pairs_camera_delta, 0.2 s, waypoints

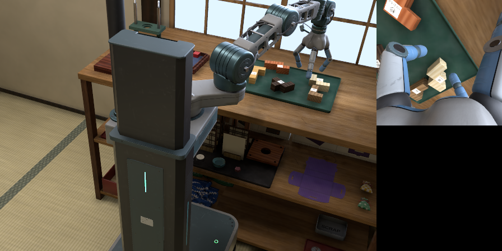R 525 -255 1885, -3 81 59, 95 21 -23, 73, tips 0 -46 158, 124 0 138, 0 46 158, -124 0 138. Base. Camera 1737, 3 -81 -59

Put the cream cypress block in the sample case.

position x=+9 y=+15 z=-21 rotation rx=+0.1 ry=-0.4 rz=-0.3 grip=+1 thumb thumb_x=+0 thumb_y=+0 thumb_z=+0 index index_x=+0 index_y=+0 index_z=+0 middle middle_x=+0 middle_y=+0 middle_z=+0 ring ring_x=+0 ring_y=+0 ring_z=+0 | base forward=+0 left=+0 turn_left=+0.0
